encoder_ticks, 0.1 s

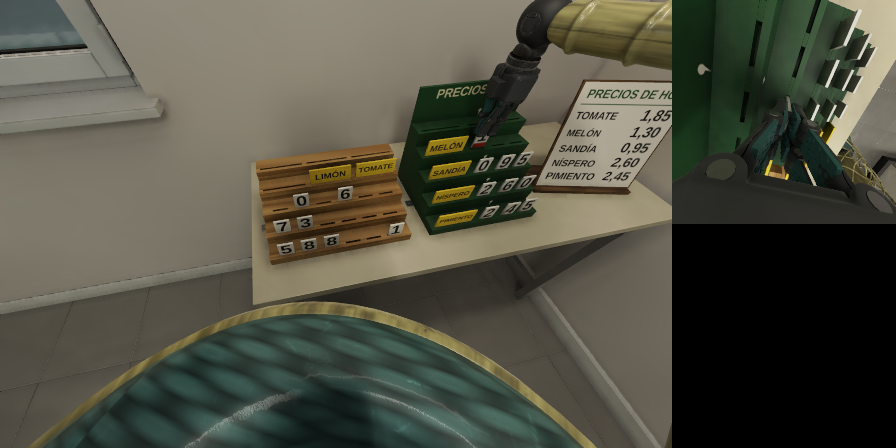R joints 117 35 65 87 -67 -83 -74, 829 -176 220, -1 0 -100, -87 -50 1, 4. Torso joints 541. Base. Head 18 53. Camera 121 22 601, 57 19 -80, 31 -95 0
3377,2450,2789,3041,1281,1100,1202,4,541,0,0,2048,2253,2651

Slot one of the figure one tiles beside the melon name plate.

3376,2449,2785,3043,1275,1104,1205,0,541,0,0,2048,2254,2649
